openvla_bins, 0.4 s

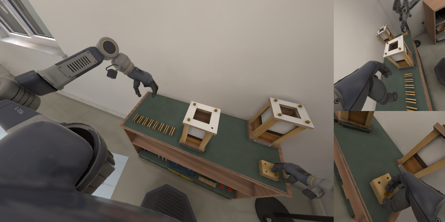R 606 348 606, 0 65 76, -12 -76 64, 22, tips 15 28 124, 24 65 125, 6 64 125, -9 40 66, -21 39 59. L -102 -83 555, 0 65 76, -100 5 -5, 50, tips 15 -14 125, 24 -79 126, 6 -79 125, -10 -40 66, -21 -39 59. Base. Camera 753, 0 -65 -76

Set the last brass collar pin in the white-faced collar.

128 129 129 128 128 128 25 127 132 128 128 124 128 128 123 128 128 128 128 128 128 128 128 128 128 128 128 128 134 128 128 128 128 128 128 128 128 128 128 128 128 128 128 128 128 128 128
